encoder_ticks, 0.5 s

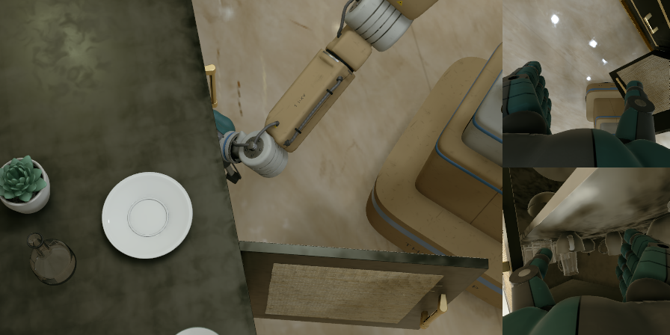R joints 18 21 55 -43 -68 22, 487 -644 79, 11 -86 -49, 99 3 16, 138, tips 0 -83 181, 43 80 184, 14 80 184, -14 80 184, -43 80 184. L joints 58 16 61 18 -113 99, 675 241 325, 0 0 -100, 0 -100 0, 156, tips 0 97 180, 43 -93 183, 14 -93 183, -14 -93 183, -43 -93 183. Torso joints 378. Camera 960 -128 1653, -30 -19 -93, -56 83 1
2252,2289,2668,1558,1278,2296,138,0,-83,181,43,80,184,14,80,184,-14,80,184,-43,80,184,2702,2234,2745,2254,762,3178,156,0,97,180,43,-93,183,14,-93,183,-14,-93,183,-43,-93,183,378

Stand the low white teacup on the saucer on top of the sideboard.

2260,2319,2617,1562,1323,2318,156,0,-97,180,43,93,184,14,93,184,-14,93,184,-43,93,184,2702,2234,2745,2254,762,3178,156,0,97,180,43,-93,183,14,-93,183,-14,-93,183,-43,-93,183,378
